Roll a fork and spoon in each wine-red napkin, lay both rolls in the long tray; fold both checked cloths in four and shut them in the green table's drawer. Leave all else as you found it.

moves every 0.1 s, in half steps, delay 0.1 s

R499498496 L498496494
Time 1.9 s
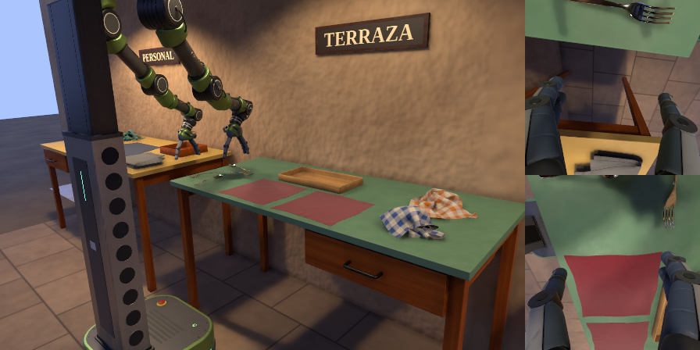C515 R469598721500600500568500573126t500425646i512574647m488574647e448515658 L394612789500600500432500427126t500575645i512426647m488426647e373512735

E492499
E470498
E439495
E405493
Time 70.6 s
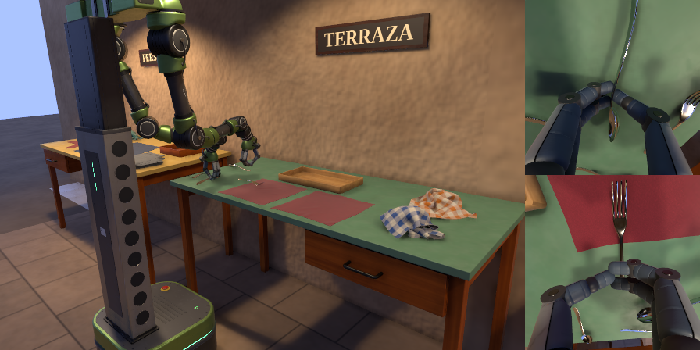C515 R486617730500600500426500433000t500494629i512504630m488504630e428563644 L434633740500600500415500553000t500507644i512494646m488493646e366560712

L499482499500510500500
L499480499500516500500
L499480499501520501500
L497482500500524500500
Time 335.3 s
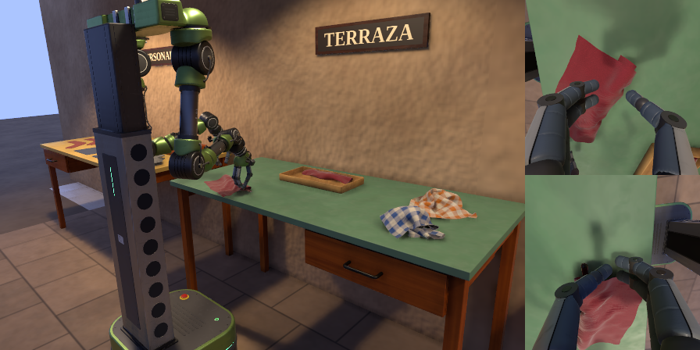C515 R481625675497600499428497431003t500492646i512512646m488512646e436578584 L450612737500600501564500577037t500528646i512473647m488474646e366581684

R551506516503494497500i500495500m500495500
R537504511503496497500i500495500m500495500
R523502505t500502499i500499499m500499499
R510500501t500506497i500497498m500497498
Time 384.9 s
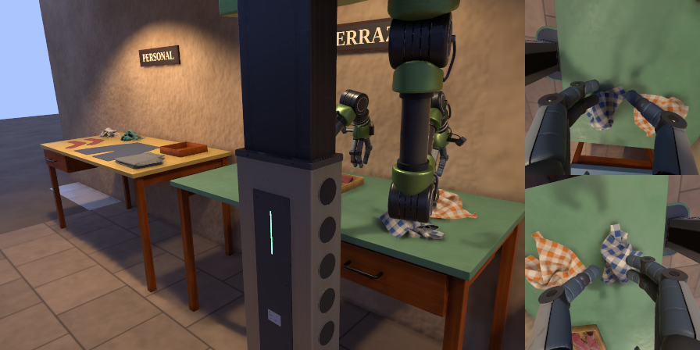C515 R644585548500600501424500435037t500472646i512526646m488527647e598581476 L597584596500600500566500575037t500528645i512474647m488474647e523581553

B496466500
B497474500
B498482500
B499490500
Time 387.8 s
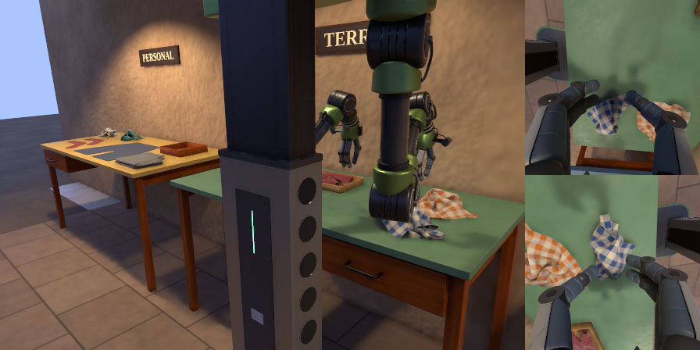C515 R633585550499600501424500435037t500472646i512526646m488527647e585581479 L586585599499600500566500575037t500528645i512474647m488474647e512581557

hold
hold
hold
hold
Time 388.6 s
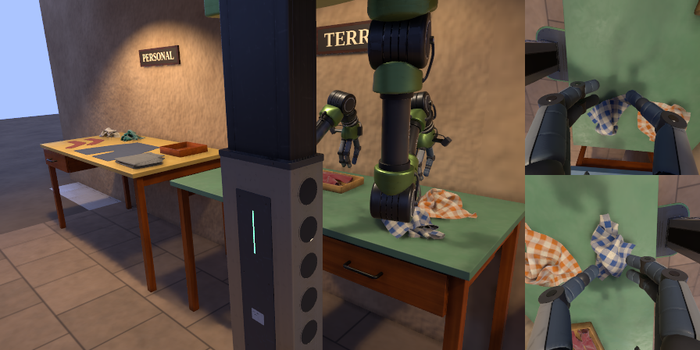C515 R632585551500600500424500435037t500472646i512526646m488527647e585581480 L585585599500600500566500575037t500528645i512474647m488474647e511581557

R499492499e500494500 L499492499e500494500
R499478499e500480500 L499478499e500480500
R499460499e501462501 L499458499e501462501
R499442499e503450506 L499442499e506450503
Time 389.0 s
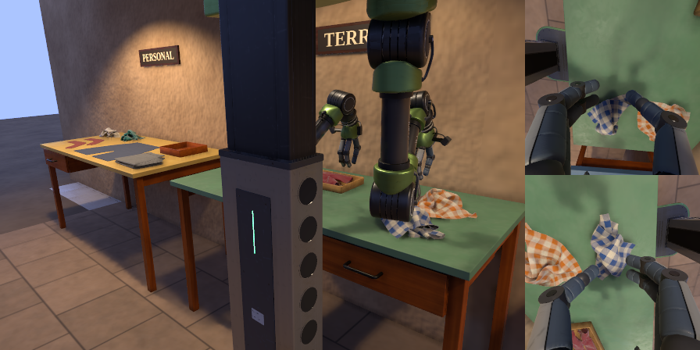C515 R632584551500600500424500435037t500472646i512526646m488527647e585580480 L585584599500600500566500575037t500528645i512474647m488474647e511580557

R499434499e504444507 L499434499e507444504
R499434499e503444506 L499436499e506444503
R499440499e503444503 L499440499e501444501
R499450499e499444496 L499450499e496444499
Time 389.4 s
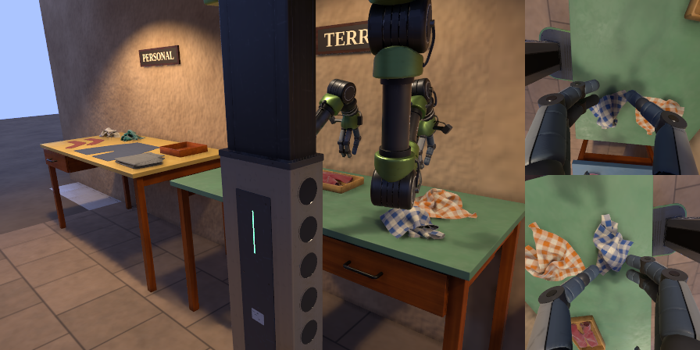C515 R632574551500600500424500435037t500472646i512526646m488527647e586572481 L585574599500600500566500575037t500528645i512474647m488474647e512572557

R499464499e496452493 L499464499e493452496
hold
hold
hold
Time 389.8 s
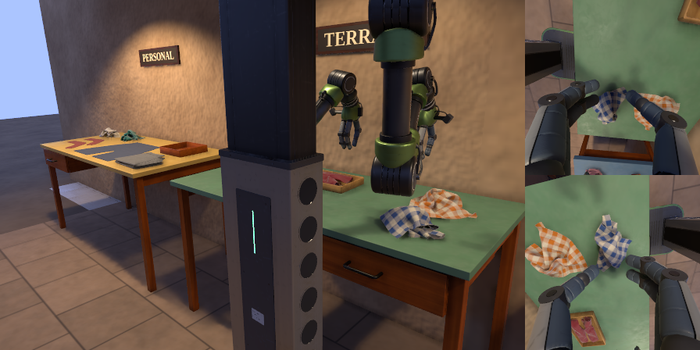C515 R632567551500600500424500435037t500472646i512526646m488527647e585564480 L585567600500600500566500575037t500528645i512474647m488474647e511564557

R499498499
hold
hold
R497504497 L501504499500496500500
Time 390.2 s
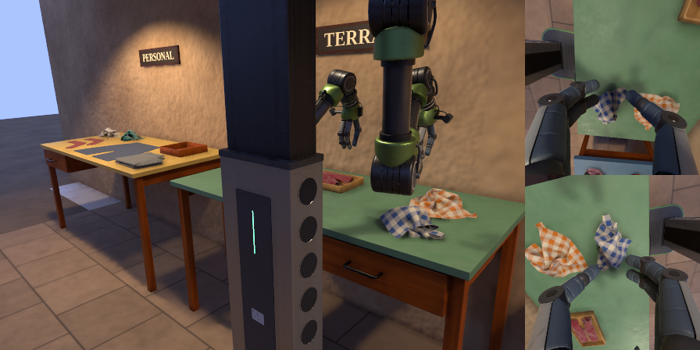C515 R632567551500600500424500435037t500472646i512526646m488527647e585564480 L585567600500600500566500575037t500528645i512474647m488474647e511564557

R496510496 L506510497500490500500
R491524494500498500500 L514524497500480500500
R489536492500496500500 L521536495500472500500
R486546489500494500500 L528546494501464499500
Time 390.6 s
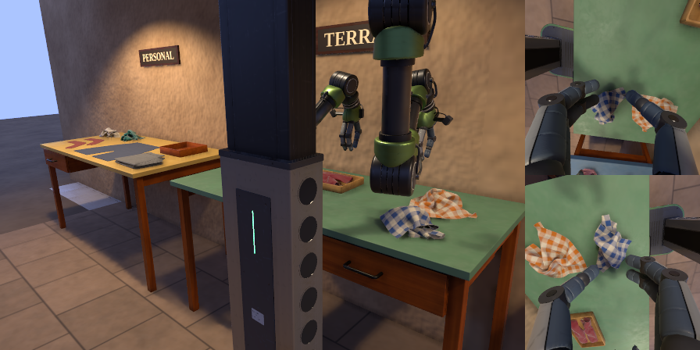C515 R631570551500600500424500435037t500472646i512526646m488527647e585564478 L586570599500600500561500579037t500528645i512474647m488474647e511564557

R486550489 L531552494501460499500
R484552488500494500500 L534554494501458499500
R484554488 L534556494500456500500
R484556488500494500500 L532556495500456500500
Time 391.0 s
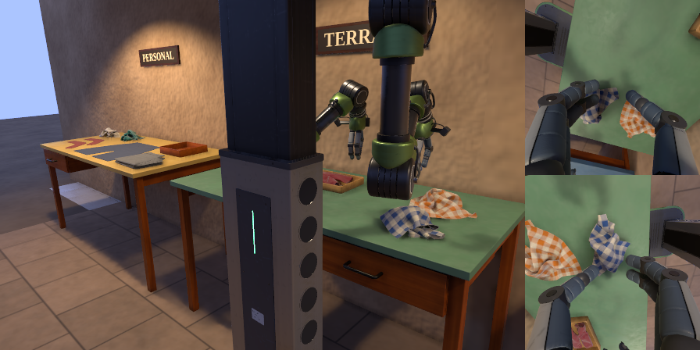C515 R629578549500600500426500432037t500472646i512526646m488527647e581564472 L591578599500600500542500591037t500528645i512474647m488474647e512564557

R486556489 L532556495500456500500
R484554490501494499500 L532554495501456499500
R483554489 L532554495501456499500
R484554488501494499500 L534556494501458499500
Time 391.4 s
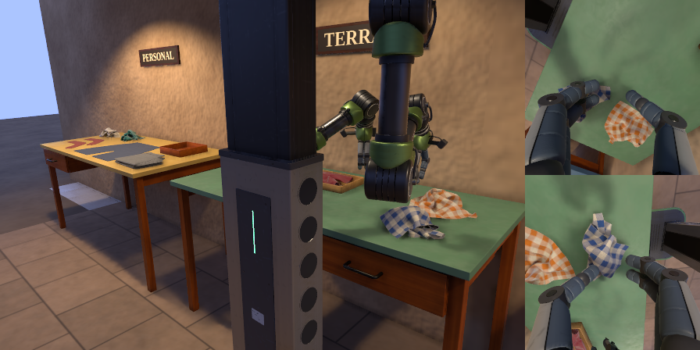C515 R627587548500600500428500430037t500472646i512526646m488527647e578563465 L597588598500600500519500598037t500528645i512474647m488474647e516563558

R484554488500494500500 L534556494500458500500
R484554488500494500500 L532556495500458500500
R484554490500494500500 L532554495500456500500
R484554488 L532556495500456500500
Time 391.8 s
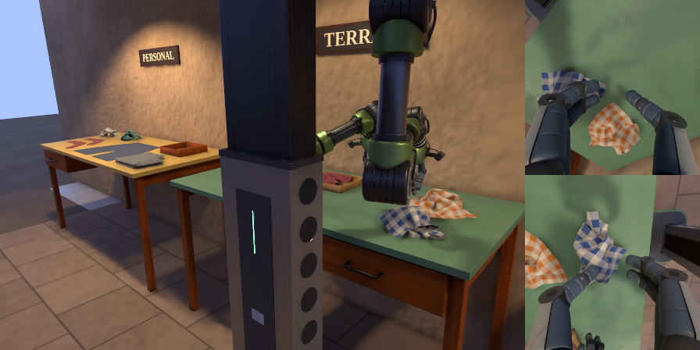C515 R625596546500600500430500428037t500472646i512526646m488527647e575562459 L603597597500600500495500600037t500528645i512474647m488474647e522563559

R484554490500494500500 L532554495500456500500
R484552488 L532552495500458500500
R484548490500496500500 L530548495501462499500
R489538492500496500500 L523538497501470499500
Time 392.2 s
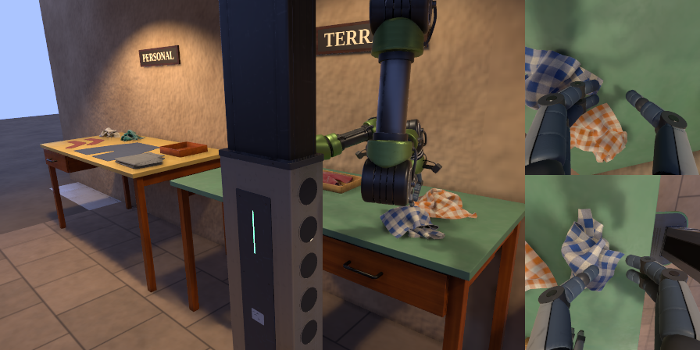C515 R622605544500600500433500426037t500472646i512526646m488527647e573561455 L608606597500600500471500596037t500528645i512474647m488474647e529561560

R491528494 L514528497500478500500
hold
R496506499 L501506499500494500500
hold
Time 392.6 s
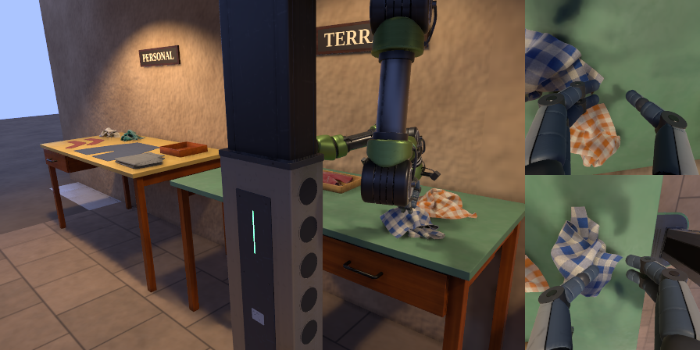C515 R621609543500600500434500425037t500472646i512526646m488527647e572561453 L611611596500600500459500591037t500528645i512474647m488474647e534560561

hold
hold
R497504503506500494500 L504504493494498497500
R494510509511498491500 L510512487487496493500
R490522516519496483500 L518522478479494488500
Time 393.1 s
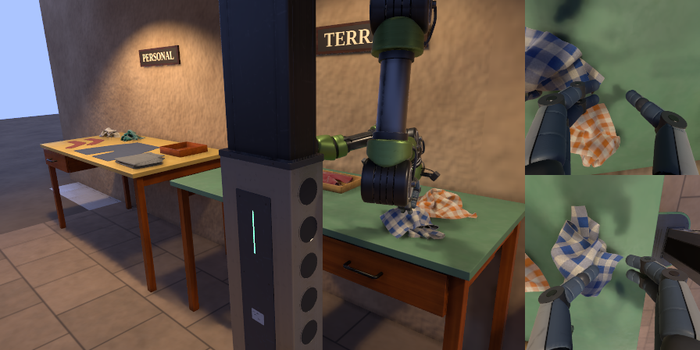C515 R621610544501600501434501425037t500472646i512526646m488527647e572561453 L611611596500600499458501591037t500528645i512474647m488474647e534559561

R485528521525496480500 L524530470471492484500
R483534526531494474500 L528534466466490481500
R482536527532494473500 L529538464463488481500
R483538526531494474500 L528538468464490482500
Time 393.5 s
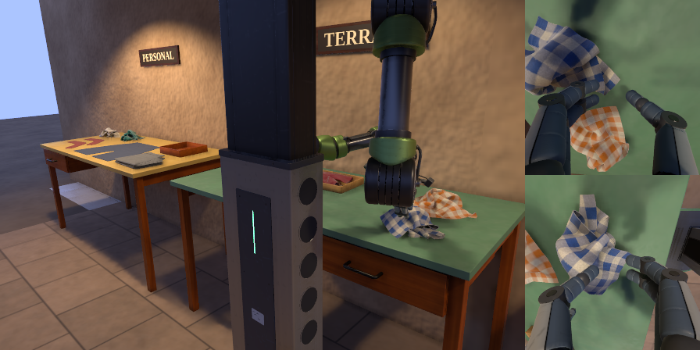C515 R620615548512598514436519425037t500472646i512526646m488527647e572559446 L616616591509598484455519587037t500528645i512474647m488474647e535559562

R485538521526494478500 L522538471469492484500
R488538516521496484500 L517536480477494486500
R490538507515496490500 L508534489486496492500
R494538503510498493500 L501534496491498494500
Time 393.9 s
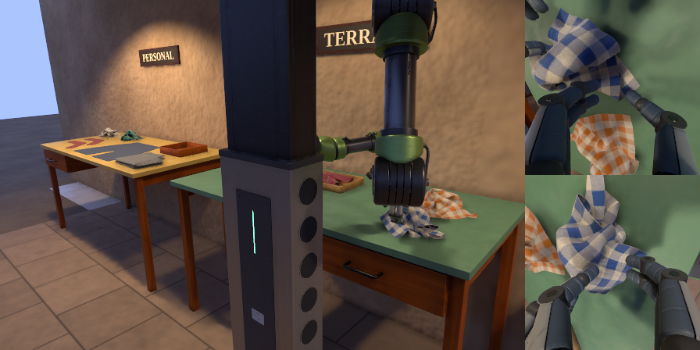C515 R618621551523593528442537427037t500472646i512526646m488527647e574557441 L620622586519593468453537580037t500528645i512474647m488474647e535559564

R494536500508498494500 L499532499
R497534500 L497530500497500497500
R497530500 L497526500
R499526499501500499500 L497522500499500499500
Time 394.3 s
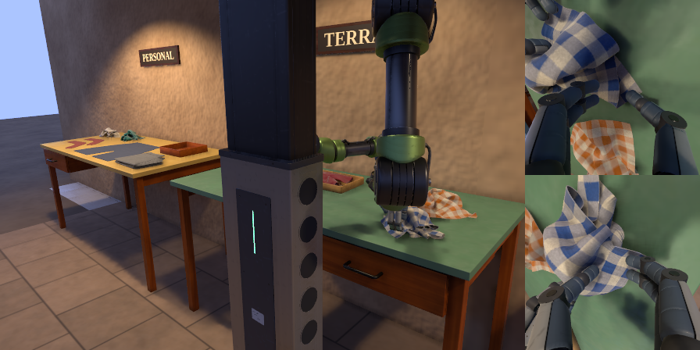C515 R618627552526591533444542429037t500472646i512526646m488527647e575557441 L620628586520592466454540579037t500528645i512474647m488474647e536559564

R499520499 L499518499
R499516499 L499514499
R499512499 L499510499
hold
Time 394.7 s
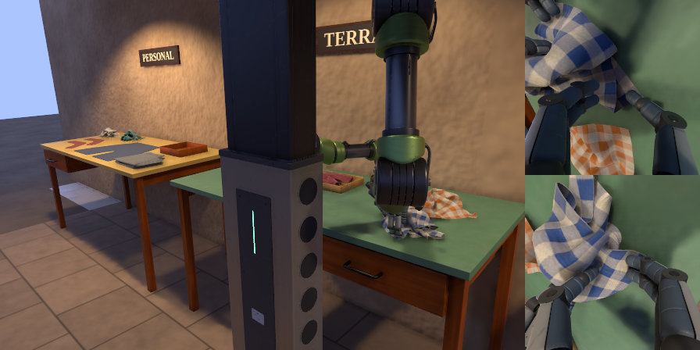C515 R618630552526591533444542429037t500472646i512526646m488527647e576557441 L620631586521591465454541579037t500528645i512474647m488474647e536559564

hold
R496500496 L496500501
R493500493499500501500 L492500503501500501500
R488500489496500504500 L483500506503500503500
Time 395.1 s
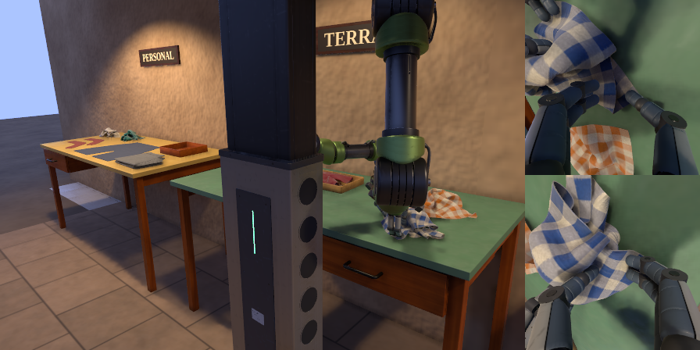C515 R618631551526591533444542429036t500472646i512526646m488526647e576558442 L620631586521591465454540579036t500527645i512474647m488474647e536559564

R484500485493500504500 L479502507506500503500
R484502482492500506500m500501499 L475502509507500504500
R483502481492500506500 L475502509507500504500
R483502481492502506500 L475502509509500506500t500502501
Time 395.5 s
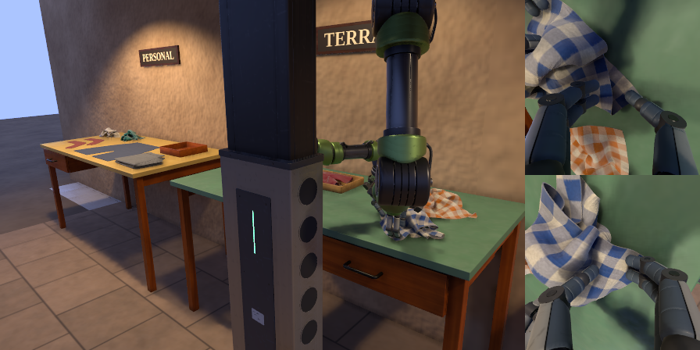C515 R615631549524593530443538427036t500472646i512526646m488526646e576557440 L617631587519593468453537580036t500526645i512474647m488474647e534559564

R483502481490500507500m500501500 L475502509511500505500
R486502480486500512500 L475502509514500508500t500503501
R486502480483500514500i500501501m500500501 L476504507519500510500
R487502485483500514500 L477504506517500511500
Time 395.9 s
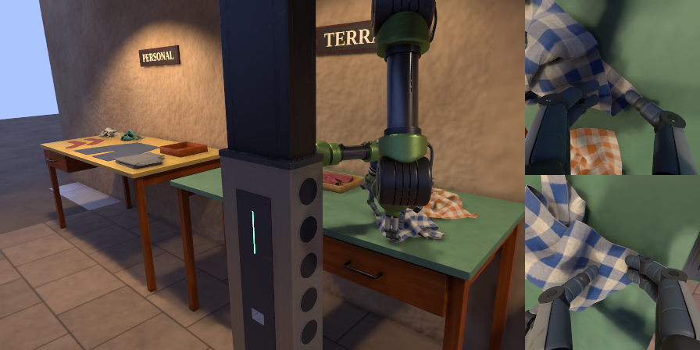C515 R613632546519595524441531425036t500472646i512525646m488526646e576557439 L613632589515595474452530582036t500527646i512474647m488474647e532560563

R488502489486500512500i500502501 L483504503516500510500
R493502493490500507500 L487504502t500503501
L494502500506500503500t500504500
Ri500503500m500501500
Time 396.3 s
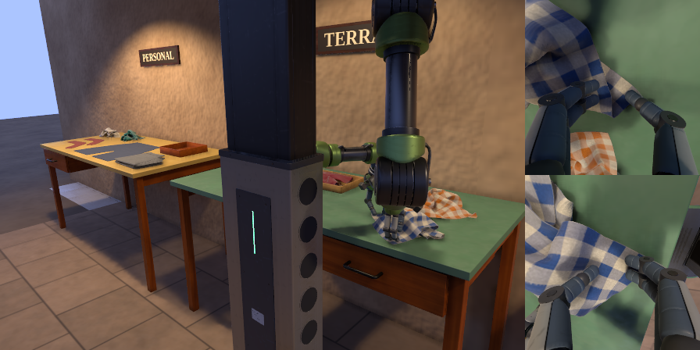C515 R612632544513598517439521424036t500472646i512525647m488526647e575557440 L611632590511598482451521584036t500527646i512474647m488474647e531560562

Rm500502500
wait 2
R497502500499500501500m500502501
R497502500493500504500
R499504501489500509500 Lt500502501
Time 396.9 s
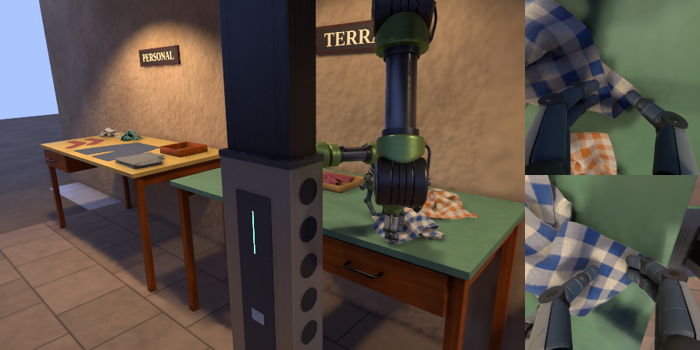C515 R611632544513598516439520423037t500472646i512526646m488526646e575557441 L610632590510598482451520585037t500528645i512474647m488474647e531560562

R501506501485500513500
R501506501480500514500
R501506501480500514500i500502501
R500506500483500512500
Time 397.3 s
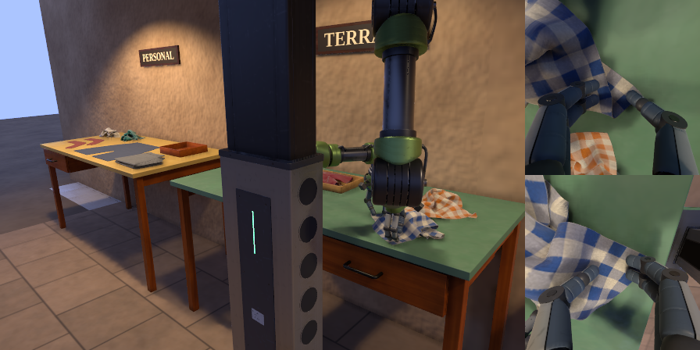C515 R612633544507599509438511422036t500472646i512527646m488526647e575559445 L610632590510598483451520585037t500528646i512474647m488474647e531560562

R499506501487500510500
hold
hold
hold
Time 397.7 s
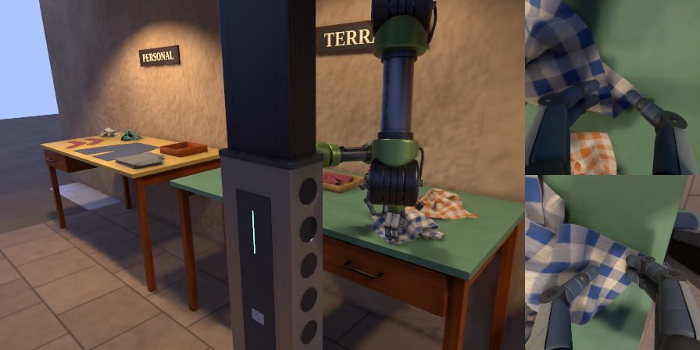C515 R612633544500600501438501422037t500472646i512527647m488526647e575560449 L610632590510598483451520585037t500528646i512474647m488474647e531560562

Rm500503501
Rm500503500
hold
R496502496t500506500i500495500m500495500 Lt500501501
R496502493m500495500
R494502492t500506500i500495500m500495500
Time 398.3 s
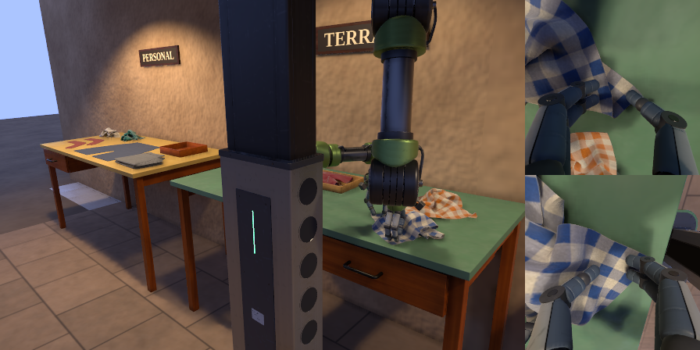C515 R611633544500600500438500422033t500475646i512525647m488525647e575560450 L610632590510598483451520585037t500528646i512474647m488474647e531560562

R494502492t500506500i500495500m500495500
R493502493t500506500i500495500m500495500 L499502499t500502500
R493502493t500506500i500495500m500495500
R493502493t500506500i500495500m500495500
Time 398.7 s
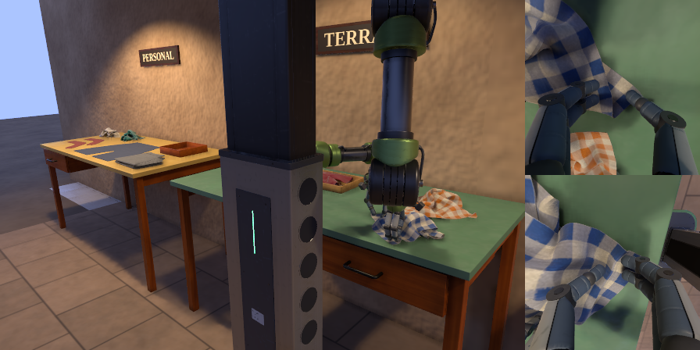C515 R611633543500600500438500422020t500482646i512519647m488519647e575560448 L610632590510598483451520585037t500528646i512474647m488474647e531560562

R494502492t500506500i500495500m500495500
R493502490t500506500i500495500m500495500
R493502490t500506500i500495500m500495500
R493502490t500506500i500495500m500495500
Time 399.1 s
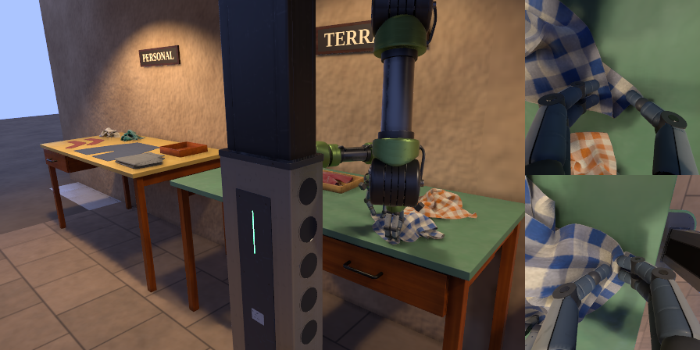C515 R610633542500600500438500422007t500489646i512514646m488514646e575559447 L610632590510598483451520585037t500528646i512474647m488474647e531560562

R494502492t500506500i500495500m500495500
R493502493t500506500i500495500m500495500
R491502492t500506500i500495500m500495500 Lt500501500
Rt500501499i500494500m500494500
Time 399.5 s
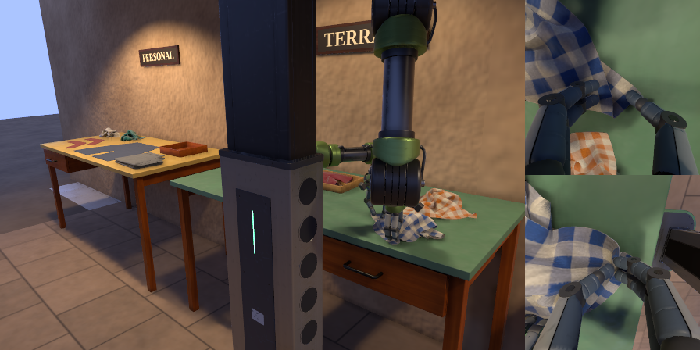C515 R609633541500600501438501422000t500494647i512510647m488510647e575559446 L610632590510598483451520585037t500528646i512474647m488474647e531560562

Ri500493499m500493499
Ri500492499m500492499
Ri500495499m500497499
Rt500511496i500493497m500493497
Rt500519491i500488494m500488494
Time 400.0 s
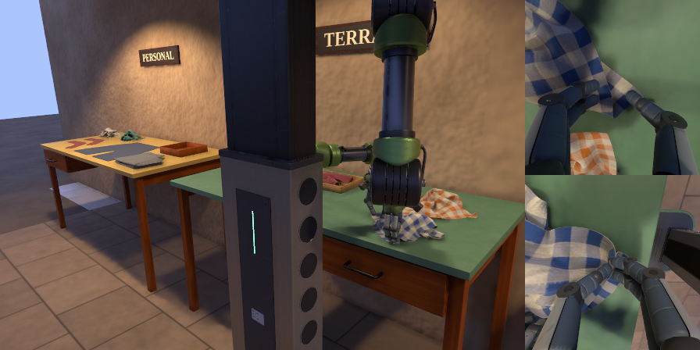C515 R609633540500600500438500422000t500491647i512506648m488506648e575559445 L610632590511598483451520585037t500528645i512474647m488474647e531560562

Rt500524487i500484491m500483491
hold
R497504497
Rt500522488
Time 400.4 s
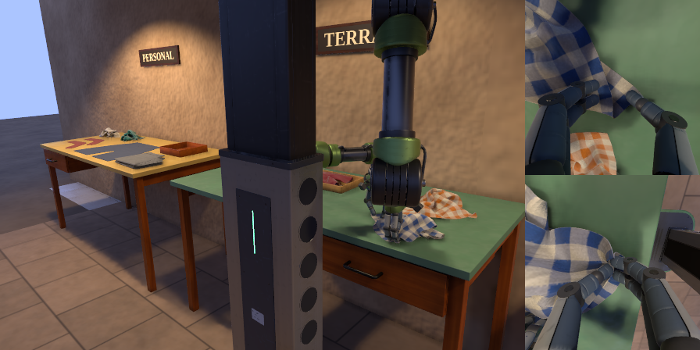C515 R609633540500600501438500422000t500492646i512506647m488507647e575559445 L610632590510598483451520585037t500528645i512474647m488474647e531560562

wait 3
R499500499
R499498499
R501490499
R501484499
R503476500500502500500
R503470500
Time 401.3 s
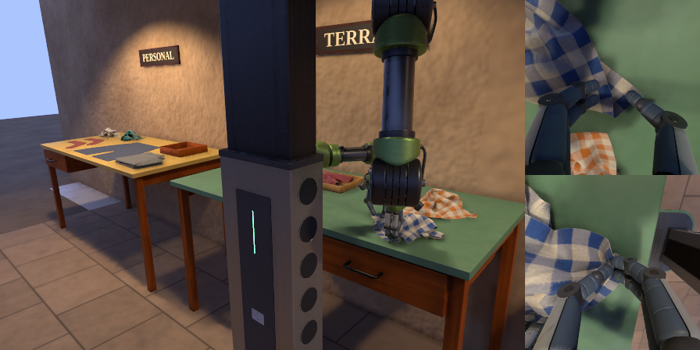C515 R609632540500600500438500422000t500492646i512506647m488507647e574559445 L610632590510598482451520585037t500528645i512474647m488474647e531560562

R504466501
R506464500500504500500
R510460498500506500500 Lt500501501
R513458496500508500500
